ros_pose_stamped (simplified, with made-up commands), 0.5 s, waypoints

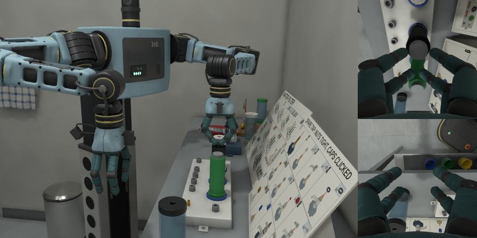R 350 -350 150, 0 0 -100, -50 86 0, 46, tips 19 -31 131, 19 31 131, -19 31 131, -19 -31 131. L 414 2 175, 0 0 -100, 86 50 0, 32, tips 19 26 131, 19 -22 130, -19 -11 127, -19 10 127. Base. Camera 881 -769 464, -61 76 -24, 78 63 0
right_pose: {position: {x: 0.3500, y: -0.3501, z: 0.1505}, orientation: {x: 0.260, y: -0.966, z: -0.001, w: 0.002}}
right_gripper: {position: 0.0464}
right_thumb: {thumb_x: 0.0186, thumb_y: -0.0313, thumb_z: 0.1308}
right_index: {index_x: 0.0186, index_y: 0.0312, index_z: 0.1307}
right_middle: {middle_x: -0.0186, middle_y: 0.0307, middle_z: 0.1307}
right_ring: {ring_x: -0.0186, ring_y: -0.0309, ring_z: 0.1311}
left_pose: {position: {x: 0.4140, y: 0.0019, z: 0.1751}, orientation: {x: 0.498, y: 0.867, z: 0.000, w: 0.000}}
left_gripper: {position: 0.0319}
left_thumb: {thumb_x: 0.0186, thumb_y: 0.0262, thumb_z: 0.1311}
left_index: {index_x: 0.0186, index_y: -0.0219, index_z: 0.1303}
left_middle: {middle_x: -0.0186, middle_y: -0.0106, middle_z: 0.1268}
left_ring: {ring_x: -0.0186, ring_y: 0.0099, ring_z: 0.1269}
base: {forward: 0.0000, left: 0.0000, turn_left: 0.000}

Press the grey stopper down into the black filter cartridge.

right_pose: {position: {x: 0.3497, y: -0.3497, z: 0.1509}, orientation: {x: 0.260, y: -0.966, z: -0.001, w: 0.000}}
right_gripper: {position: 0.0472}
right_thumb: {thumb_x: 0.0183, thumb_y: -0.0316, thumb_z: 0.1309}
right_index: {index_x: 0.0186, index_y: 0.0317, index_z: 0.1306}
right_middle: {middle_x: -0.0186, middle_y: 0.0314, middle_z: 0.1308}
right_ring: {ring_x: -0.0186, ring_y: -0.0313, ring_z: 0.1311}
left_pose: {position: {x: 0.4140, y: 0.0019, z: 0.1891}, orientation: {x: 0.497, y: 0.868, z: 0.000, w: 0.003}}
left_gripper: {position: 0.0334}
left_thumb: {thumb_x: 0.0186, thumb_y: 0.0256, thumb_z: 0.1311}
left_index: {index_x: 0.0186, index_y: -0.0248, index_z: 0.1313}
left_middle: {middle_x: -0.0186, middle_y: -0.0246, middle_z: 0.1309}
left_ring: {ring_x: -0.0186, ring_y: 0.0238, ring_z: 0.1306}
base: {forward: -0.0010, left: 0.0005, turn_left: 0.000}
